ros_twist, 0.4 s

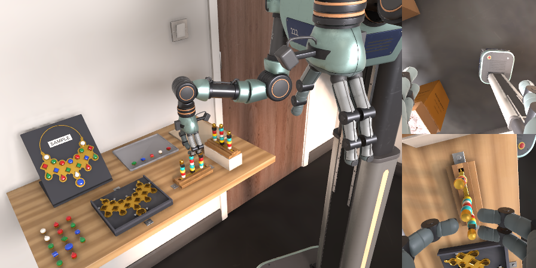R 421 -219 114, 0 -1 -100, -21 98 -1, 21, tips 0 -21 130, 12 17 131, -12 17 131. L 349 385 495, 0 0 -100, 0 -100 0, 126, tips 0 75 145, 12 -74 147, -12 -74 147. Base. Camera 630 745 739, -22 -84 -49, -95 29 -8

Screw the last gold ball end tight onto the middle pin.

right_twist: {linear: {x: 0.001, y: 0.001, z: -0.005}, angular: {x: 0.00, y: 0.01, z: 1.72}}
right_gripper: {position: 0.017}
right_thumb: {thumb_x: 0.000, thumb_y: 0.003, thumb_z: -0.004}
right_index: {index_x: 0.000, index_y: -0.002, index_z: -0.002}
right_middle: {middle_x: 0.000, middle_y: -0.003, middle_z: -0.002}
left_twist: {linear: {x: 0.000, y: 0.000, z: 0.000}, angular: {x: 0.00, y: 0.00, z: 0.00}}
left_gripper: {position: 0.126}
left_thumb: {thumb_x: 0.000, thumb_y: 0.000, thumb_z: 0.000}
left_index: {index_x: 0.000, index_y: 0.000, index_z: 0.000}
left_middle: {middle_x: 0.000, middle_y: 0.000, middle_z: 0.000}
cmd_vel: {linear: {x: 0.000, y: 0.000}, angular: {z: 0.000}}
